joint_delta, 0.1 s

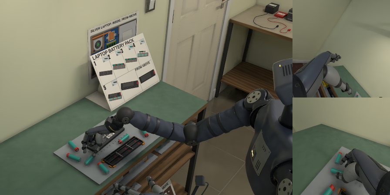R joints 44 12 -11 71 19 -67 43, 742 -203 55, 22 45 -87, 90 -43 0, 15, tips 15 26 125, 15 68 125, 6 44 74, -10 40 66, -21 39 60. L joints 20 17 9 133 35 -63 70, 550 205 315, 59 -79 -17, -80 -55 -23, 96, tips 15 12 123, 21 -106 124, 4 -106 125, -13 -107 122, -28 -104 102. Torso joints 630. Camera 554 959 1113, -2 -83 -55, -100 -1 7

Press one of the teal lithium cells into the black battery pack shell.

R489498499496497515500501t500499500i500500500m500500500r500500500l500500500
